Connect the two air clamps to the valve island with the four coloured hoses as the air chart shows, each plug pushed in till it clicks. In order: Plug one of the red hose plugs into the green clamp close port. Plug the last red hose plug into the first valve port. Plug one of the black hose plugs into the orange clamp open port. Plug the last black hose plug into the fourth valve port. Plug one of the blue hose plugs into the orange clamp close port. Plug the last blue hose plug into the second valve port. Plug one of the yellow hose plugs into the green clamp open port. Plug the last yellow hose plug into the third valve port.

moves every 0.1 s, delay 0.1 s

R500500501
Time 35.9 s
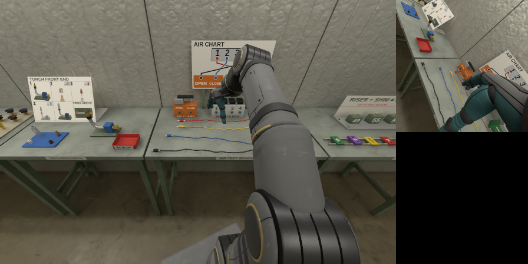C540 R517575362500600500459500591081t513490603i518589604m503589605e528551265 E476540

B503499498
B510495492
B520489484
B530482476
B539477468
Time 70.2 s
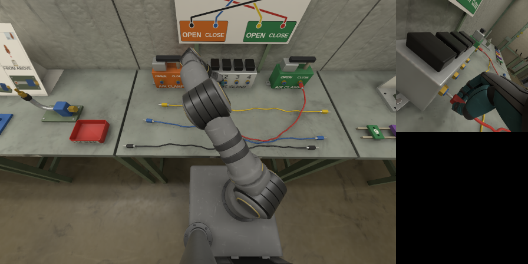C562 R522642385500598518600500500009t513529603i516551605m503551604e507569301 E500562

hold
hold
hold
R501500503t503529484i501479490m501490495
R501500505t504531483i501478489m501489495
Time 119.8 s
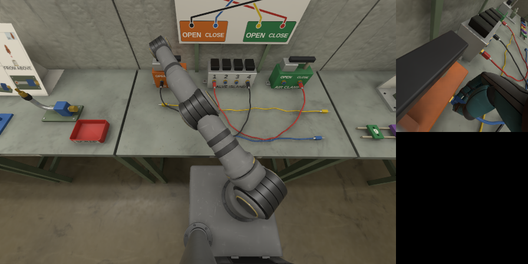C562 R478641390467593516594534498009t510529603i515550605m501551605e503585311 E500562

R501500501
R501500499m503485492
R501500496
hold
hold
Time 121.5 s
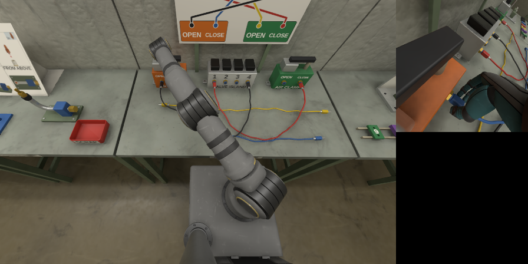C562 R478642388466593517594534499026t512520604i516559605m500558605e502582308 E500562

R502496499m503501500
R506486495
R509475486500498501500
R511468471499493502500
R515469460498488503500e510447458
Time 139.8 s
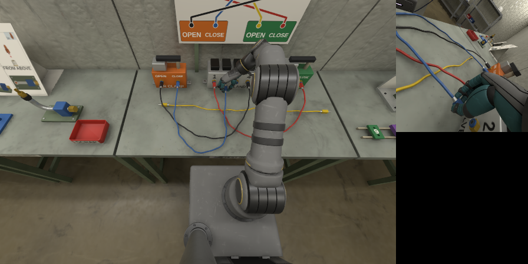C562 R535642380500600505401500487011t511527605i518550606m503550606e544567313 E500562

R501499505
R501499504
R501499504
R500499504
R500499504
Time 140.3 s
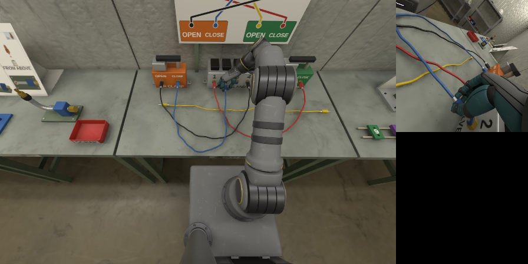C562 R535642382499600504401500486011t511527605i518550606m503550606e545569315 E500562

R500500504
R501500504
R501500504
hold
hold
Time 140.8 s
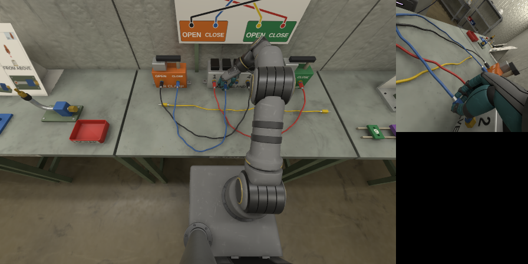C562 R535642383499600504401499486011t512527605i518550606m503551606e545570316 E500562

hold
R501500503t501506499i499495499m500497499
R501500505t502518494i499488496m501493497
R501500506t504529486i498480491m501489495
R501499507t506537478i497474486m501485493
R500499507
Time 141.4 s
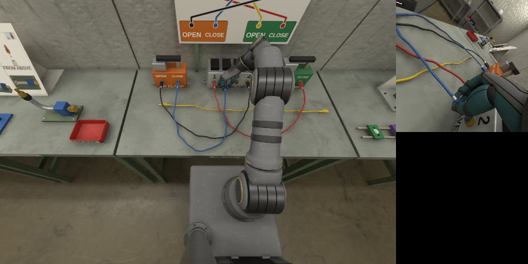C562 R535642384499600504401499485008t513531604i519551606m504551606e545571317 E500562

R500499508
R500500508i496473486
R501500509
R501500509
R501500510
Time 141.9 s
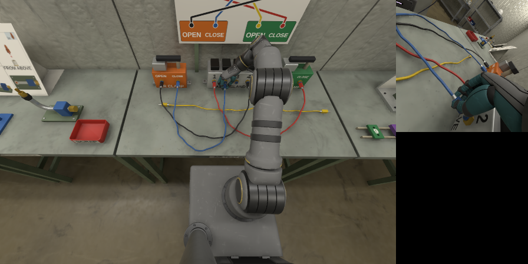C562 R535642385499600503401499485007t515532604i520551606m504551606e545573318 E500562

R501500511
R501500512
R501500512
R501500513
hold
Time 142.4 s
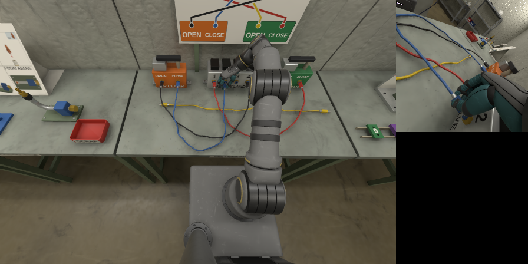C562 R535641386499600503401499485006t517533603i521553607m504551606e546574320 E500562

hold
R501501509
R501501506
R501501504
R501501502502502499500
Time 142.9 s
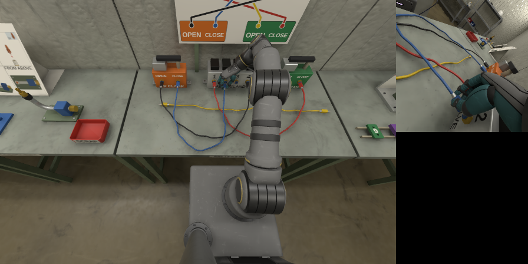C562 R535641386498600503401499485006t517533603i521553607m504551606e546574319 E500562

hold
R500500503
hold
hold
hold
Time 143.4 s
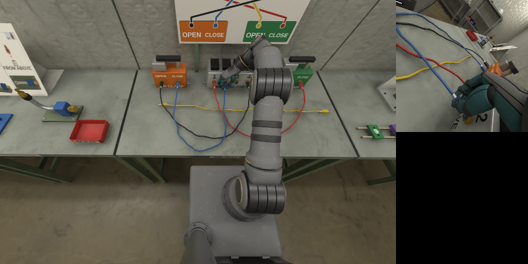C562 R535641385499600504401500486006t516533603i520552606m504551606e545572317 E500562

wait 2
R501501505
R501501506
R501501507
R500501508
R500501509501502500500
hold
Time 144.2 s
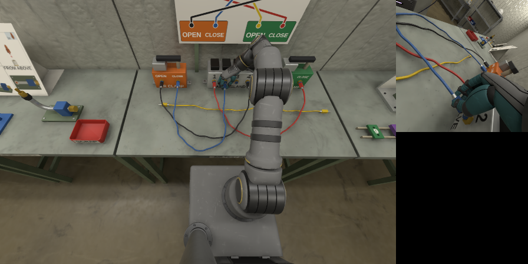C562 R535641386499600504401500485006t516533603i521552607m504551606e545573318 E500562

R500501510501503500500
R501501511
R501501511502500500500
R501501512502498500500
R501501512
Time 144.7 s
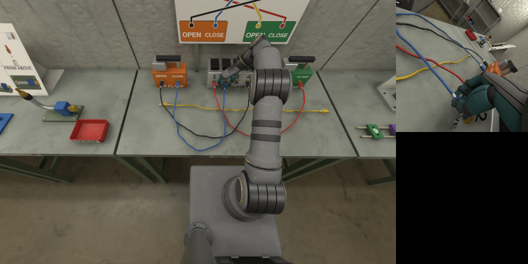C562 R535641386499600503401499486006t517533603i521553607m504551606e546574320 E500562

R501501513
R501501513502502499500
R501501514502505499500
hold
R501501514
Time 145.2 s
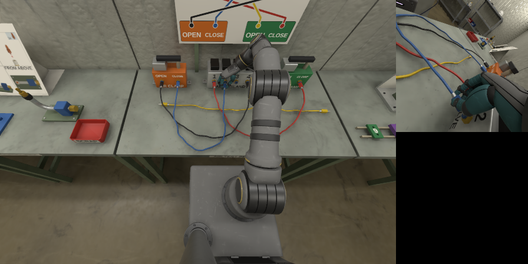C562 R535641387499600503401499485006t518534603i522553607m504551606e546575321 E500562

R501501515503501500500
R501501515503499500500
R501501515503499500500
R501501515
hold
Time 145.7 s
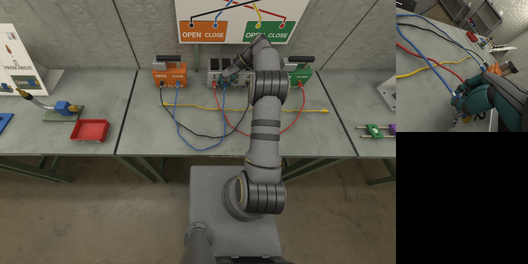C562 R535641388498600503401499483006t519534603i523554607m504552607e546576321 E500562

R500501515503503499500
R500501515502504499500
hold
R500501511
R500502504500500500500
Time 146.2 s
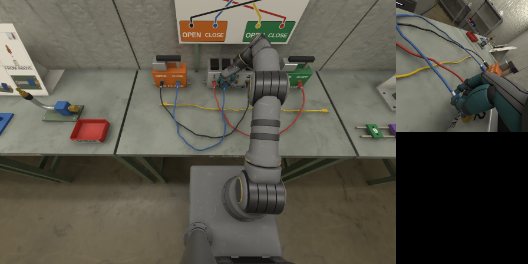C562 R535641388499600502401499484006t520535603i523555607m504552607e546576322 E500562

hold
hold
R500501505
R500501506
R500501506
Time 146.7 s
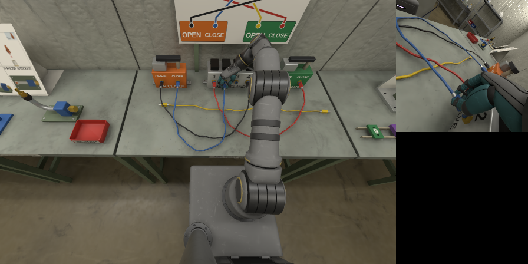C562 R535641386499600501402499483006t518534603i522554607m504552607e546575320 E500562

R500501505
R500501504
R500501503
R501500502
R501500502500500500500
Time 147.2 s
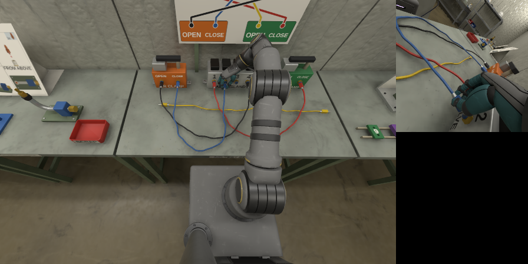C562 R535641385499600501401499483006t517534603i521554607m504552607e546575319 E500562

R502500503500496500500
R503500503500492500500
R504499503501489499500
R504499503501490499500
R503499504501493500500
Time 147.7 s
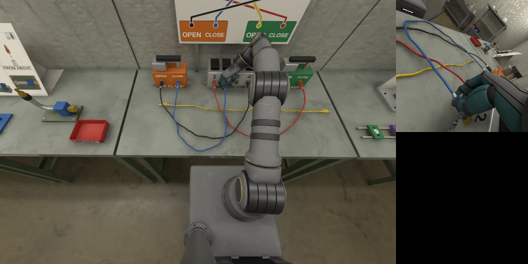C562 R536641385499600501404499472006t517534603i520554607m503552607e547578320 E500562

R502499504
R501499504
R501499505
R501499506
R501499506
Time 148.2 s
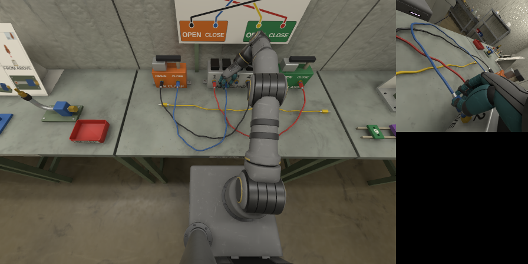C562 R536641386498600501405499469006t517534603i521554607m503552607e547580322 E500562

hold
hold
hold
R501499505
R501499506
R501499507
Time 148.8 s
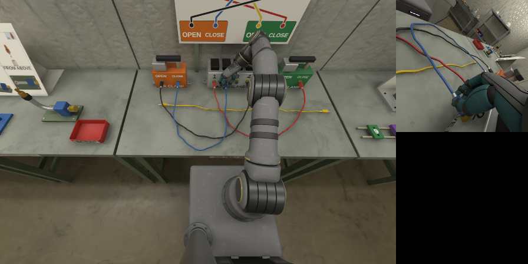C562 R536641387498600501405499469006t517534603i521554607m503552607e547581322 E500562

R501500508
R501500508
R501500507
R501500508
R501500508
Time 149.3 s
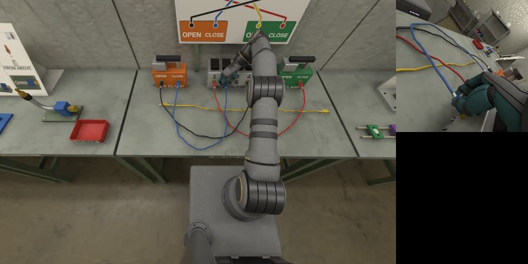C562 R536641388498600500405498469006t518535603i521554607m503552607e548584324 E500562

hold
hold
R501500506
R501500503
R501500501
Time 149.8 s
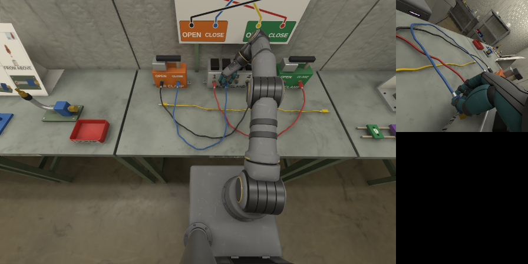C562 R536641388498600500405498469006t518535603i521554607m504552607e548584324 E500562

R501500499
hold
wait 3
Rt501528484i496472487m501485493
Rt498512494i497485494m500494496
Rt496492501i498500498m500505498
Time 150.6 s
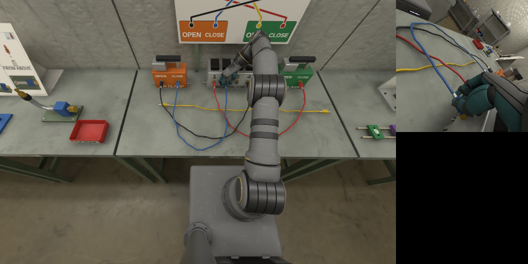C562 R536641387498600501405499469006t516534603i520554607m503552607e547581322 E500562

Rt496485502i498506499m500508499
Rt496483501i498507499m501508499
Rt498487501i498506499
Rt499495500m500502500
Rt501500500i499500500
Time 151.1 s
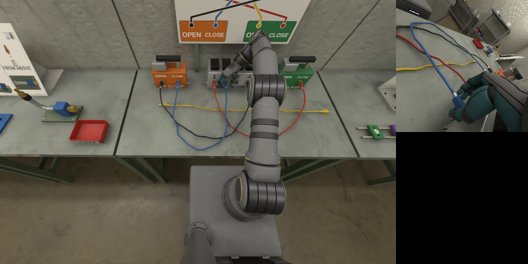C562 R536641387498600502405499470031t512517605i517561605m504561605e547581322 E500562

R500493498t500502500i500499500m500499500
R500481494500501499500m500499500
R501470484500504498500
R502466468500510495500
R509471460500516493500i500499500
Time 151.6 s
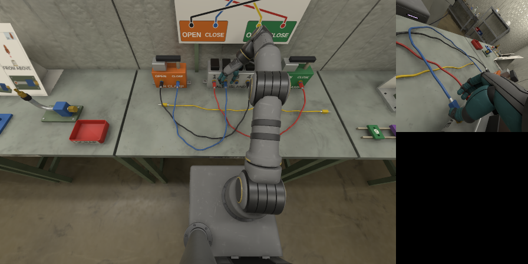C562 R536634383501600502403501474029t512519605i517561605m504560605e546572317 E500562

R520480463500520491500
R533489474499522491500
R543496486499522491500
R549499492499522491500
R551501495500522490500e503494492
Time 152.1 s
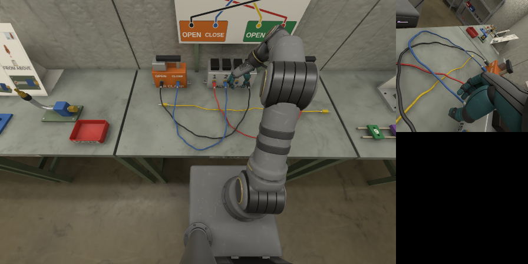C562 R550628372514599500401514504028t512519605i517560605m504560605e546557303 E500562

R551501496500522490500
R551501496500522490500
R552501496500523491500
R553501495501523492500
R554501495502523492500
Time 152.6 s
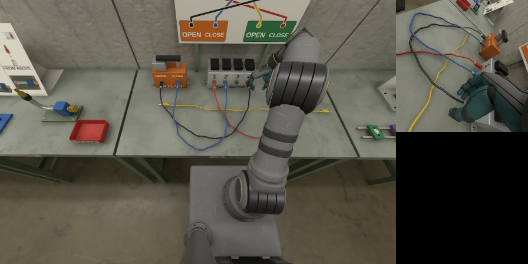C562 R572629370525596493410526536028t512519605i517560605m504560605e548556301 E500562

R553501494503523493500
R554502494503523494500
R553502493504524496500
R554502492504524497500
R554501491505524497500
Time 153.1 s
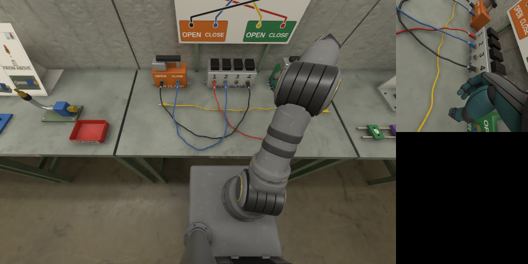C562 R594630368529595488430530565028t512519605i517560605m504560605e553556301 E500562

R554501491506523498500
R552501491507523499500e513504502
R552501490508523500500e515505502
R551500489509523501500e516506501
R552501488509522501500
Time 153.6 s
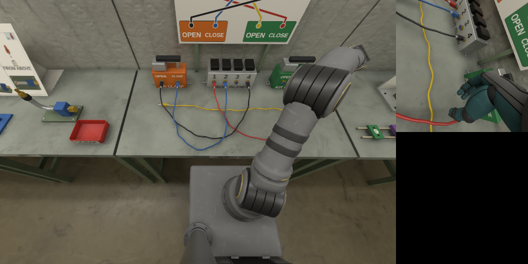C562 R616630364526596488456523587028t512519605i517560605m504560605e559559301 E500562

R551501488510522501500
R551501488510522501500
R550501488510522502500
R548504489510522502500
R544510490509521502500
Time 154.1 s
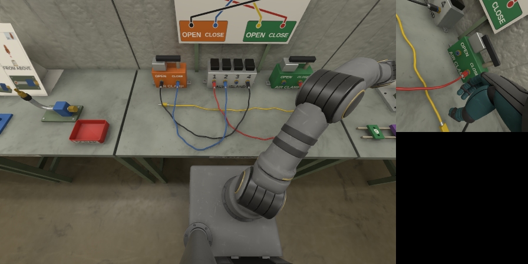C562 R639631359519598495489508599028t512519605i517560605m504560605e568562301 E500562

R535518492508519501500
R523525494507516501500
R512524497505511500500
R505516498
hold
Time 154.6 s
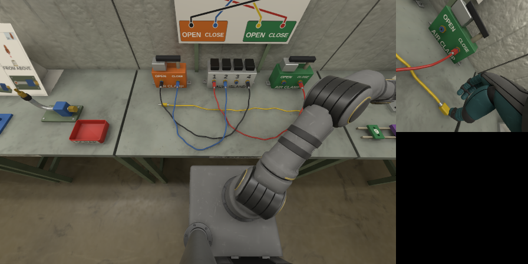C562 R647639357517598499507500600028t512519605i517560605m504560605e573566301 E500562

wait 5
R499500501
hold
hold
R502509502
R505519502
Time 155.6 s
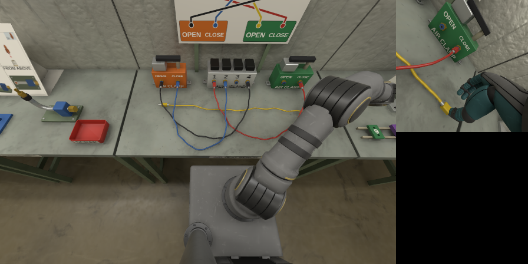C562 R647640357518598499507500600028t512519605i517560605m504560605e573566301 E500562

R507526503
R506526502500499500500
R505523501
R503519500
R502513500
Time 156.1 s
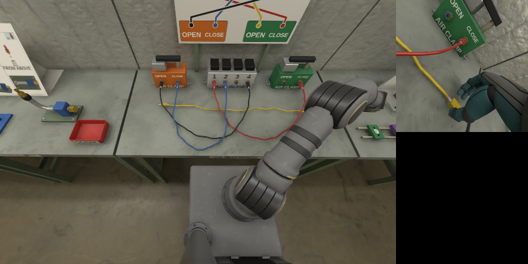C562 R649650358518598499506500600028t512519605i517560605m504560605e577571303 E500562

hold
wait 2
Rt500503500i500498500m500497500
Rt500509500i500493500m500491500
Rt500504500i500495501m500496500
Rt501511498i500494499m500497499
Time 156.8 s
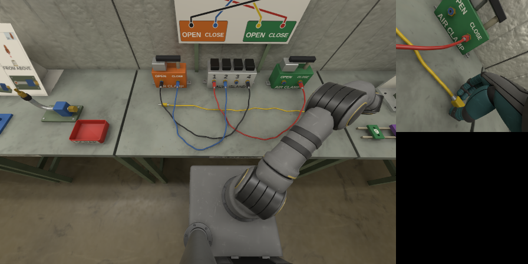C562 R649652358518598499506500600020t512523605i517556605m504555606e578572303 E500562

Rt503523491i500485495m500492497
Rt504534483i499478490m500488495
Rt504531483i499478490m500487495
hold
R500497501i503477490
